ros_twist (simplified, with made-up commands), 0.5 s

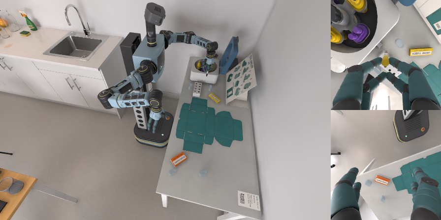R 218 -472 271, 0 0 -100, 34 94 0, 112, tips 19 -66 131, 19 66 131, -19 66 131, -19 -66 131. L 465 210 195, 0 -1 -100, 70 -71 1, 10, tips 19 12 130, 19 -14 131, -19 -4 131, -19 7 130. Base. Camera 403 -987 1094, -16 59 -79, 97 25 -1

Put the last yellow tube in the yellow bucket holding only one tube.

right_twist: {linear: {x: 0.000, y: 0.000, z: 0.000}, angular: {x: 0.00, y: 0.00, z: 0.00}}
right_gripper: {position: 0.112}
right_thumb: {thumb_x: 0.000, thumb_y: 0.000, thumb_z: 0.000}
right_index: {index_x: 0.000, index_y: 0.000, index_z: 0.000}
right_middle: {middle_x: 0.000, middle_y: 0.000, middle_z: 0.000}
right_ring: {ring_x: 0.000, ring_y: 0.000, ring_z: 0.000}
left_twist: {linear: {x: 0.060, y: 0.175, z: 0.061}, angular: {x: 0.00, y: 0.01, z: 0.70}}
left_gripper: {position: 0.000}
left_thumb: {thumb_x: 0.000, thumb_y: 0.000, thumb_z: 0.000}
left_index: {index_x: 0.000, index_y: 0.000, index_z: 0.000}
left_middle: {middle_x: 0.000, middle_y: 0.000, middle_z: 0.000}
left_ring: {ring_x: 0.000, ring_y: 0.000, ring_z: 0.000}
cmd_vel: {linear: {x: 0.000, y: 0.000}, angular: {z: 0.000}}
